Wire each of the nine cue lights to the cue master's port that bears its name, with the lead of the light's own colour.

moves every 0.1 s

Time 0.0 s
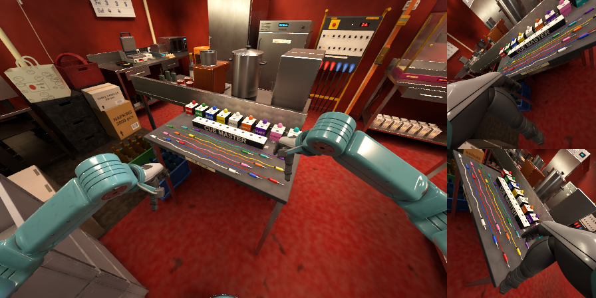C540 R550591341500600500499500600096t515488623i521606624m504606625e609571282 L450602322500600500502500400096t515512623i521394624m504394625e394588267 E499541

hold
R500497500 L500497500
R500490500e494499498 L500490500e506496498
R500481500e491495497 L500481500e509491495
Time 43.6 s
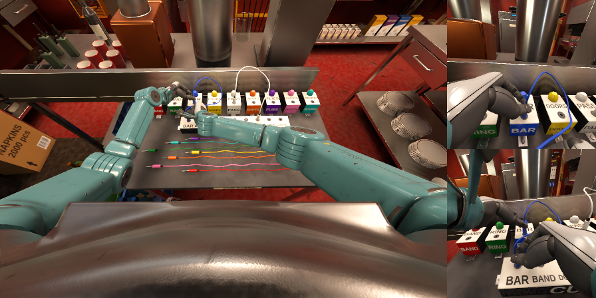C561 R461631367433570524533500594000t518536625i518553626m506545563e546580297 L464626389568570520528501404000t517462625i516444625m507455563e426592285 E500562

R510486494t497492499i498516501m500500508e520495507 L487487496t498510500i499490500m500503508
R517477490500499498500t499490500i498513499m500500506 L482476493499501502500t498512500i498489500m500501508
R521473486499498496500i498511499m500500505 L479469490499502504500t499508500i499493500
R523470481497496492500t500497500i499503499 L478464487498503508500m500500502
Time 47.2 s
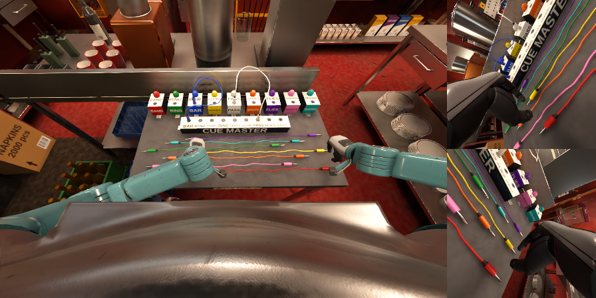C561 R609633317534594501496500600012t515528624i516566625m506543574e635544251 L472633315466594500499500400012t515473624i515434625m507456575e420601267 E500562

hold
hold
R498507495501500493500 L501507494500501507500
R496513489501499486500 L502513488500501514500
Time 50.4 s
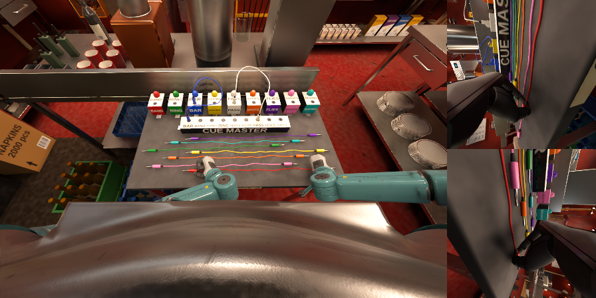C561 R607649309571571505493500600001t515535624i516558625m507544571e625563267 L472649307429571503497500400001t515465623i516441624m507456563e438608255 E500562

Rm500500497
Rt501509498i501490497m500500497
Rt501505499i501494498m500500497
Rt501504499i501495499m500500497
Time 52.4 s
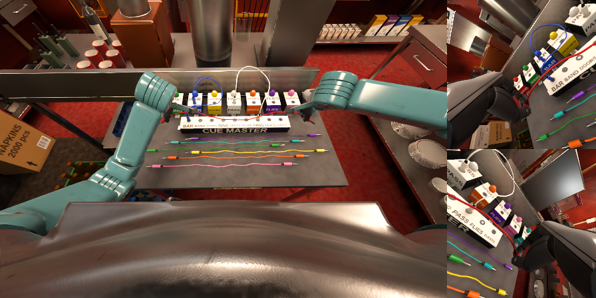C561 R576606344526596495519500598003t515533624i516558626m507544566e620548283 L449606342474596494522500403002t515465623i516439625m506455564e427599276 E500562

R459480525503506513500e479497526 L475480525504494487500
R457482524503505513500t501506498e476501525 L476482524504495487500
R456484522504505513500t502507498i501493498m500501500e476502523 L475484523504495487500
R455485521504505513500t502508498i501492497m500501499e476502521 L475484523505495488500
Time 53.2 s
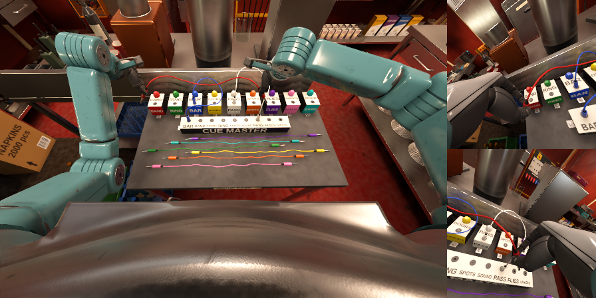C561 R533593364483598506533500594002t516534624i516558625m507545563e599550302 L427593365517598507537500407002t515465623i516440625m507456565e422592283 E500562

R452498511506502514500 L473498521506497486500
R451501508506501515500e476511509 L472501521507497486500
R450504506506500516500 L471504521507497486500t500496500i501504499m500500501
R449506504506499516500 L471506520507498486500t500495499i501505498
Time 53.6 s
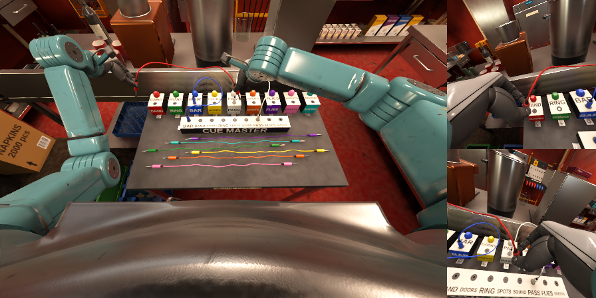C561 R511594367462591514534500594002t516534624i516558625m507545563e588556306 L416593374537591516541500409001t515465624i516440625m507456565e419590285 E500562

R450509502506499515500 L473509520507498486500t500494498i501507498m500499499
R452513501505499515500e475520500 L475512519507498486500t500493498
R458519499505499514500e478521497 L481516517507498487500t500492498i501508498m500499498
R465525498505499512500 L487521514506498489500t501491497i502510497
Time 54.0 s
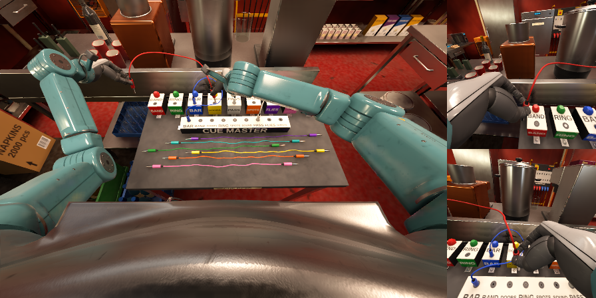C561 R490600368444580520533500594002t516534624i516558625m507545563e578565306 L407599382554580526543500410001t515464624i516440625m507455564e416588286 E500562

R472533496504500510500 L495527511505499491500m500500499
R479539494503500508500 L501531509504500493500t501492498i501509498
R485540493502500506500e489524487 L506533506503500495500t500496499i500505499
R490538494502500505500t501509497i501491497e491520488 L508531504502499496500t500497499i500504499m500500501
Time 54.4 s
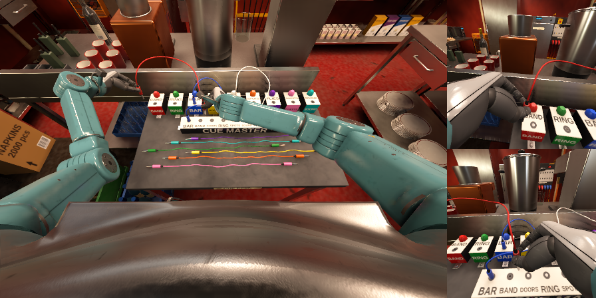C561 R482614366436573522533500595002t516534624i516558625m507545563e571576301 L408610386562573530543500410001t515464624i516440625m507455563e418589285 E500562

R494530496502500504500t500506498i500494498 L506525502501499497500
R497521497t500505499i500496499m500500501 L504518501t501496499m500500502
R499510499m500500502 L502510500
R500503500 L501503500
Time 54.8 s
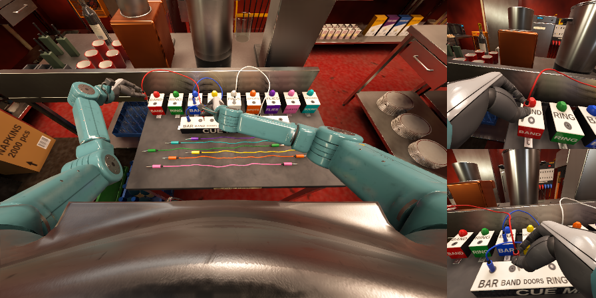C561 R480623365433571523533500595003t516534624i516559626m507545564e568581297 L409618387563571531544500410002t515465624i516440625m507455565e419590285 E500562

Ri501494498m500500502
hold
hold
R500500500
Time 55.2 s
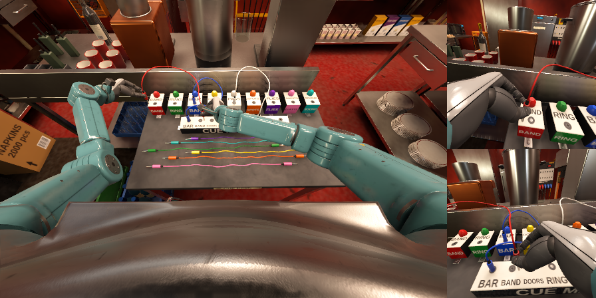C561 R480623365433571523533500595003t515534624i516558626m507545565e568581297 L410618387563571531544500410002t515465624i516440625m507455565e419590285 E500562

hold
hold
R493502502502500501500 L506501502504500497500
R488504504505500502500 L512502504507500494500
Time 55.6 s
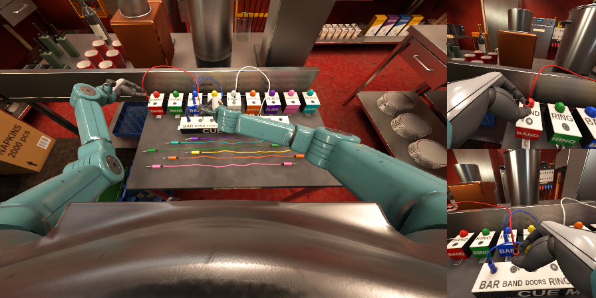C561 R479624365433570524533499595003t515534624i516558626m507545566e567582297 L410618387564569532544501410002t515465624i516440625m507455565e420591285 E500562

R488505503505500502500 L512505503506500494500
R492505502503500501500 L508505502504500496500e501502497
R496507501 L504507501e496501497
R499507501501500500500 L500508501e495500498
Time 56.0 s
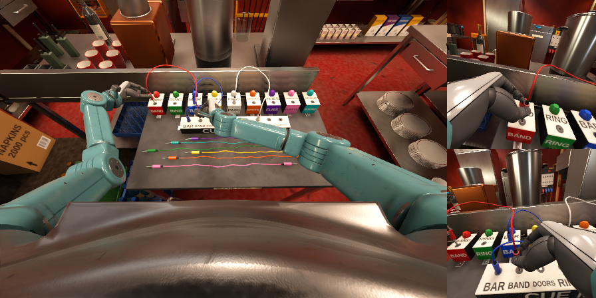C561 R475626366432568527533495594003t515534624i516558626m507545566e563584296 L414621388568563536544504410002t515465624i516440625m507455565e421592283 E500562

R500506500 L500506500
R500504500 L500504500
R500502500
hold
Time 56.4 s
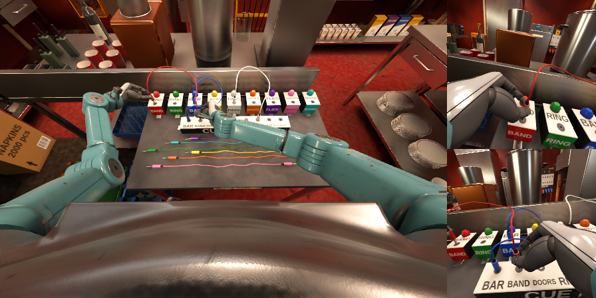C561 R475628366432568528533494594003t515534624i516558626m507545566e562585295 L414623388569563536544504410002t515465624i516440625m507455565e420592283 E500562

hold
hold
hold
R500503500 L500503500
R500506500 L500506500
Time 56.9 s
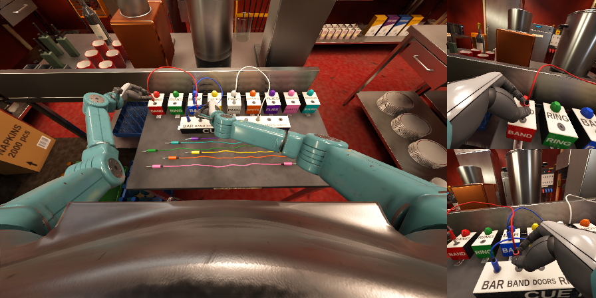C561 R475628366432568528533494594003t515534624i516558626m507545566e562585295 L414623388569563536544504410002t515465624i516440625m507455565e420592283 E500562

R500505500
hold
Lt500495498i501505498
L500502500t500496499i501504499
Lt500495499i501505499
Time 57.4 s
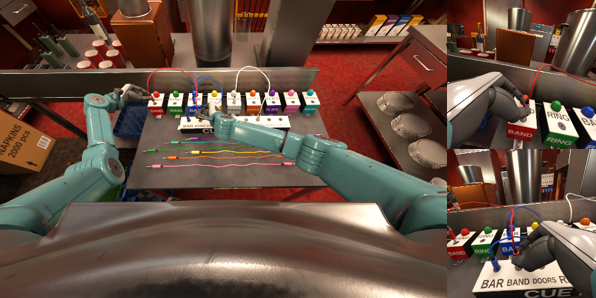C561 R475629366432567528533494594003t516534624i516558626m507545566e562585294 L414624388569563536544504410001t516465624i516440625m507455565e420592283 E500562

Lt499496499
Rt500503499i500498499 Lt499498499i500502499
Rt500499500i500499500 Lt500500499i500500499
Ri500501500 Lt500501500i500499500
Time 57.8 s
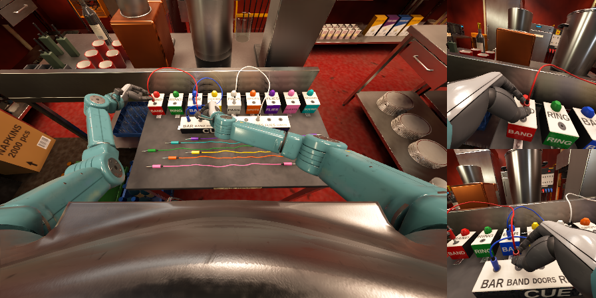C561 R475629366432568528533494594004t516534624i516559626m507545566e562585294 L414624388569563536544504410002t516465624i516440625m507455565e420592283 E500562

Rt500498500i500501500 Lt500502500i500498500
Rt500498500i500502500 Lt500502500i500498500
Rt500497500i500503500
Ri499504500 Lt500502500m500500502
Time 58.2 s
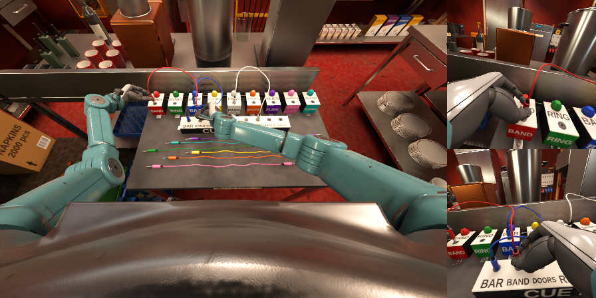C561 R475630366432568528533494594007t516531624i516561626m507545566e562585294 L414624388568563536544504410005t515467623i516438625m507455565e420592283 E500562

Rm500500502 Lt500502500i499499500m500499503
Rm499501504 Lt500503501m499501506
Ri500501500m499499506
R499495501498500500500 L501495501498500502500m499500503
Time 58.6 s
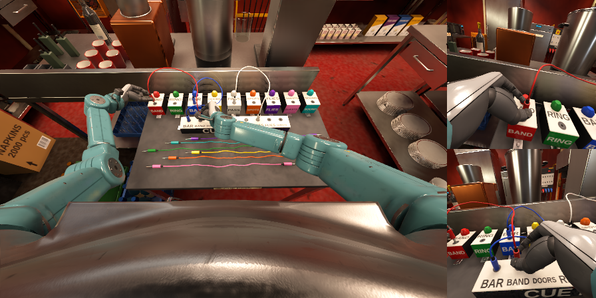C561 R475630366432568528533494594010t516530624i515564626m506545568e562585294 L414624388569563536544504410008t515470624i515437625m506456570e420592283 E500562

R498488502494500498500m500500502 L503488502493500506500i500499500m500500502
R498487502494500498500m500500502 L502487503492500507500m500500502
R499493501497500499500m500500502e500491507
R500498500 Lm500500502
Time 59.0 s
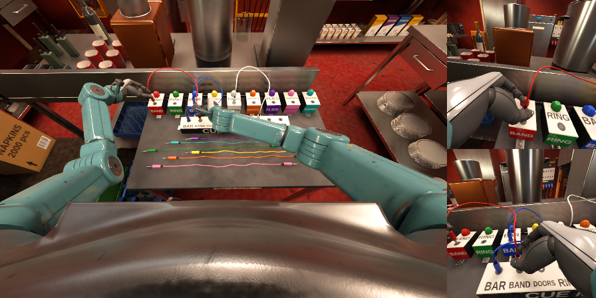C561 R474626367433571523533500595010t516530624i515564626m506544573e561582298 L415621389564571531544500410009t515471624i515435625m506456573e420590285 E500562

Rm500500502
hold
Rt500505500i501494500 Lt500495500i500504500
L500499500
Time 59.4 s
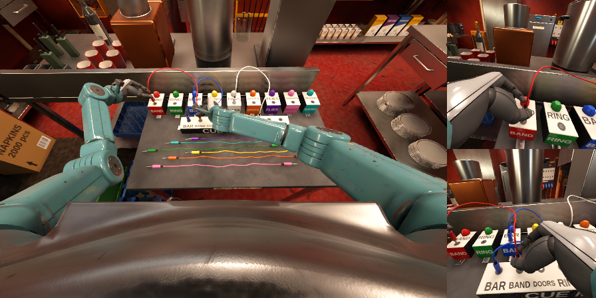C561 R474626367433571523533500594008t516530624i515563626m506544574e562581298 L415621389564571531544500410008t515470624i515436625m506456574e420590285 E500562

Ri500494500 Lt500495500i500504500
Rt499504500i500494500 Lt500495500i501504500
Rt499504500i500494500 Lt500495500i501504500
Rt500504500i501493499 Lt500495500i501504500
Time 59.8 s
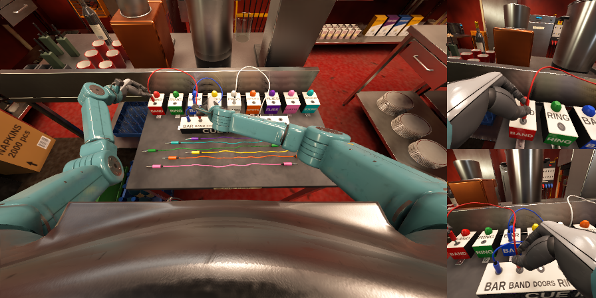C561 R474626367433571523533500594000t515536625i516556626m506544575e562581298 L415620389564571531544500410000t515463625i516442625m506456574e420590285 E500562

Rt500501500i500497499 Lt500495500i500504500
Rt501505498i501493497m500500499 Lt500500499
R500500500t501511497i502488496m500500497 Lt500496498i500504498
Rt501514496i502486495 Lt500489497i501510497m500500497
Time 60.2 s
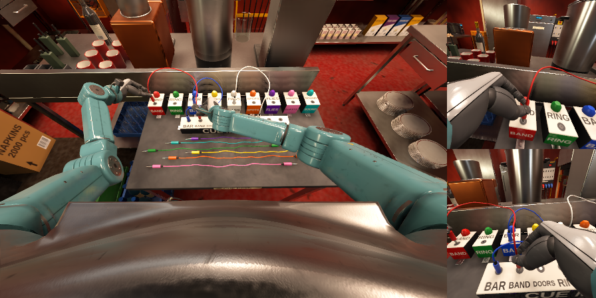C561 R474626367433571523533500594000t515536625i516554626m506544573e562581298 L415620389564571531544500410000t515462624i516444625m506456574e420590285 E500562

Rt501513496m500500497 Lt501485496i502512496
Rm500500497 Lm500500497
Rm500500497 Lm500500497
Rm500500497 Lm500500497
R500499500 Li502513495m500500497
Rm500500497
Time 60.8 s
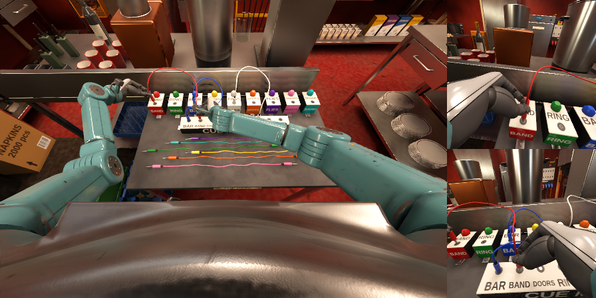C561 R475626367433571523533500594000t515537625i516553626m506544568e562581298 L415620389564571531544500410000t515460625i516444626m506456568e420590285 E500562

Lm500500497
R500501500m500500497 L500501500
R500503500 L501504500
R500507500m500500497 L501507499m500500497
R500510500 L500510499
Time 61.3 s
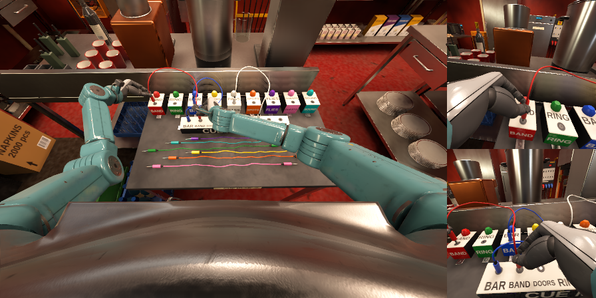C561 R474626367433570524533500595000t515537625i516553626m506544564e561582298 L415621389564571531544500410000t515461625i516444625m506456565e420591285 E500562

R501511500 L499512500
R501510499 L500511500
R501512499 L501513498
R500513499 L502513499
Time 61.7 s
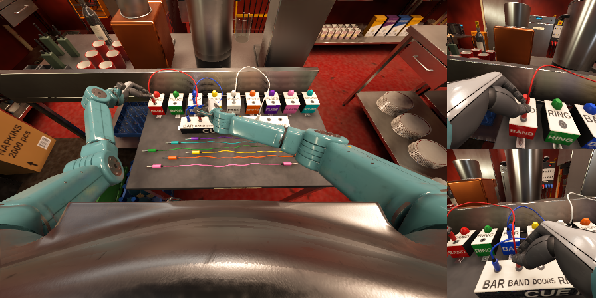C561 R475628367433570524533499595000t516537625i516554626m506544563e561583297 L415623389564570532544501410000t517461625i516444625m506456564e420591285 E500562

L501511500
hold
hold
L501505499
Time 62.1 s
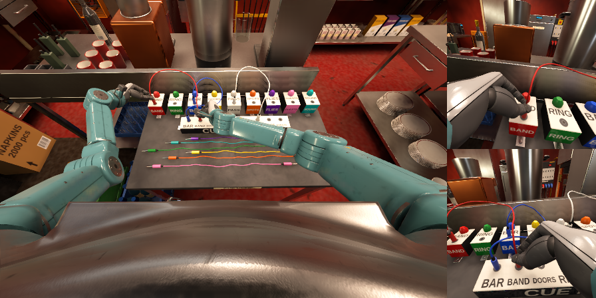C561 R475630367433570524533499594000t517537625i516554626m506544563e561583297 L415625389564570532544501410000t517461625i516444625m506456564e420591285 E500562

hold
hold
hold
R500510498 L501508500
R500512498 L501511500
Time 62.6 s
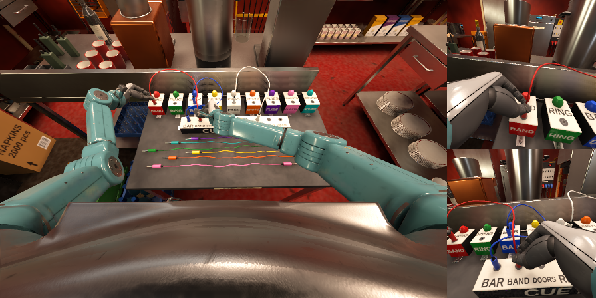C561 R475630367433570524533499594000t517537625i516554626m506544563e560584296 L415626389564570532544501410000t517461625i516444625m506456564e420591285 E500562

R500514499 L501513500
R500515499 L501514499
L501513499
hold
hold
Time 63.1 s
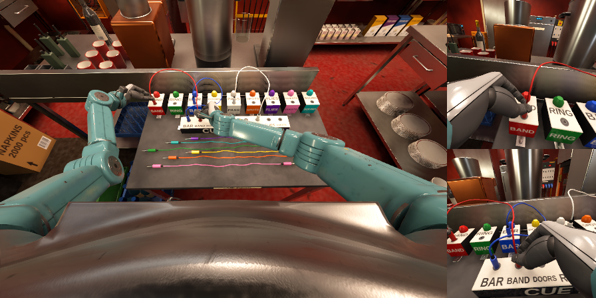C561 R474631368432569524533499594000t517537624i516554626m506544563e560584296 L414626389564570533544501410000t518461625i516445625m506456563e420591285 E500562

R501508499t499510497i502488496m500501501 L500508499t498488496i502510497
R501502498t498502498i500498498m500501504 L499503499t497497498i500501499m500500504
R505495497t498493499i499508499m500499509e510496504 L495496498t497508499i499493500m500501505
R511488495499500499500t498490500i499511499m500499506 L490487495t497511499i499490500m500501509
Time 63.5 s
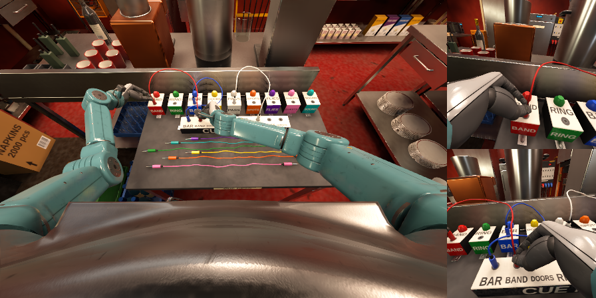C561 R476630366433571524533500594000t516536624i516556625m506544567e562583296 L414626388564571531544500410000t517463625i516443625m506456567e420591284 E500562

R516478491499499498500t499490501i499512500 L484476491499501502500t498512499i499490500
R520473486498498496500i499507501m500500502 L481469487498502504500t499506500i499494500m500500505
R522471481497497493500t500498500 L479464484497504507500
R523471476496495489500m500500502e529479509 L481463480496506510500
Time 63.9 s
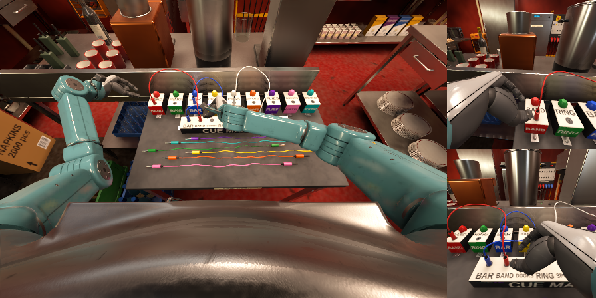C561 R485618359438576519530500595013t515527624i515567626m506544572e574579298 L405611382559577526540500408013t515473624i515433625m507457574e414590282 E500562

R525473474496494486500m500500502e527475510 L486467475495508513500
R528479474496493485500m500500502e525476508 L491475471494509514500
R532486478496493484500e524478505 L498486467494509515500
R535492482496493483500e523479502 L504497464495509515500
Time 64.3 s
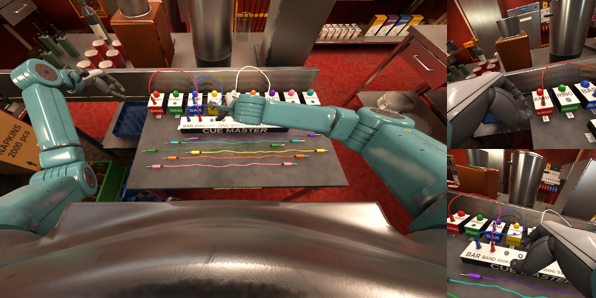C561 R499610348455589510521499598013t515527624i515567626m506543574e585570301 L402603368543589513528500404012t515473624i515433625m507457574e406590277 E500562

R537497484496493483500e522481500 L508504461496509515500
R537499485497493483500e522482499 L509508459496509516500
R538499485497493483500 L510510459496509516500
R538500485497494483500 L510510459497509516500
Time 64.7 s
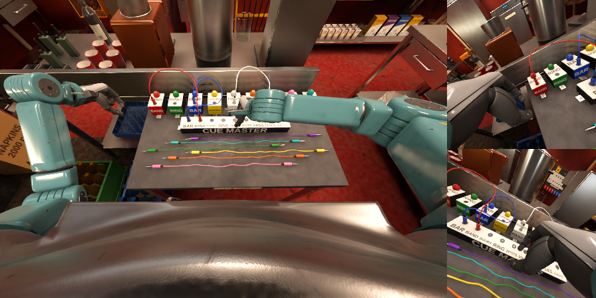C561 R514610342475597503512500599013t515527624i515567626m506543574e595562300 L404605352524597505517501402012t515473624i515433625m507457574e403595264 E500562

R537503483498494483500 L510512459497509516500
R535505481499494483500 L510514460497508516500
R533509479499495483500e514492494 L510516462498506516500
R532513477499496483500e512496494 L510518463499506516500
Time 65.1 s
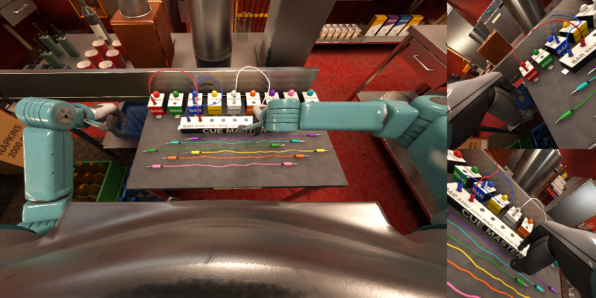C561 R532613333503600500502500600013t515527624i515567626m506543574e602558298 L408613333497600500505501400012t515473624i515433625m507457574e401598248 E500562

R531518474499496483500e509501494 L509521464499505516500
R529521472499497484500e506505494 L509523466499504516500
R524521475500498485500 L508521471499503514500
R520519478500498487500 L507519475499502512500
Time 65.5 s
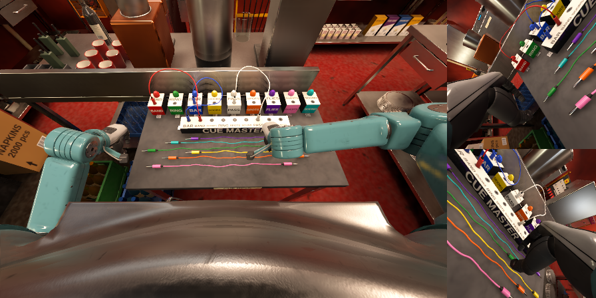C561 R545621321526597501498500600013t515527624i515567626m506543574e605560295 L411621319474597500499500400012t515473624i515433625m507457574e402599231 E500562

R514515484500498491500 L505516483500501509500
R509511490500499494500 L503511489500501506500
R504507495500500496500 L501507495500500504500
R500504499 L500504499500500502500
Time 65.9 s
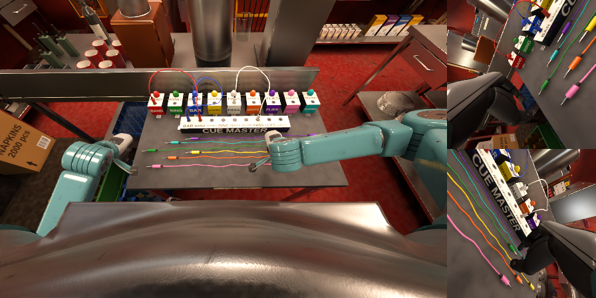C561 R548625318534594501496500600013t515527624i515567626m506543574e604562294 L411625315466594501499500400012t515473624i515433625m507457574e404599224 E500562

R499502500
L500501500
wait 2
B501499500
B503491500
